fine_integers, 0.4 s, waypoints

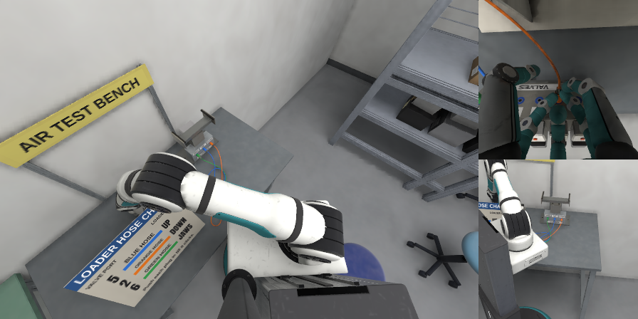R 262 639 915, 21 23 -95, 10 96 25, 45, tips 0 -59 146, 23 -8 147, 12 0 147, 12 -17 93, -6 -5 147. Base. Camera 6 189 1796, 48 -2 -87, -4 -100 0
26238,63892,91457,1846,29172,3595,4518,0,-5922,14635,2325,-822,14717,1208,-46,14702,1194,-1660,9342,-600,-481,14701,0,0,0

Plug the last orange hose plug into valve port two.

25988,63675,91309,1836,29244,3391,2959,0,-5965,14645,2156,-684,14651,385,-310,14357,1218,-1703,9401,303,-146,14151,-11,13,-1
